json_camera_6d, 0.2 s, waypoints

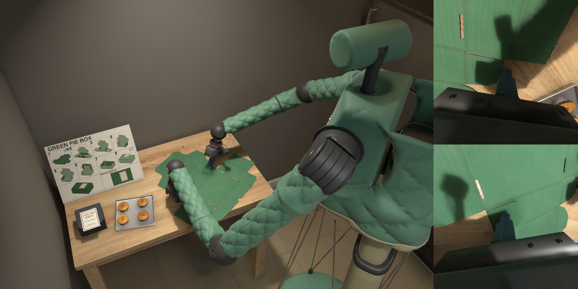R -35 122 2050, -22 91 35, -55 18 -81, 0. L -196 277 1894, -2 80 61, -59 48 -65, 0. Base. Camera 1466, -3 -75 -66
{"right": {"position": [-0.035, 0.122, 2.050], "rotation": [0.804, 0.372, -0.464, -0.553, 0.179, -0.814], "gripper": 0.000}, "left": {"position": [-0.196, 0.277, 1.894], "rotation": [0.810, 0.367, -0.457, -0.586, 0.482, -0.652], "gripper": 0.000}, "base": [0.000, 0.000, 0.000]}

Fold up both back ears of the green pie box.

{"right": {"position": [-0.036, 0.127, 2.052], "rotation": [0.804, 0.372, -0.464, -0.552, 0.176, -0.815], "gripper": 0.000}, "left": {"position": [-0.192, 0.274, 1.897], "rotation": [0.809, 0.368, -0.458, -0.587, 0.484, -0.649], "gripper": 0.001}, "base": [0.000, 0.000, 0.000]}
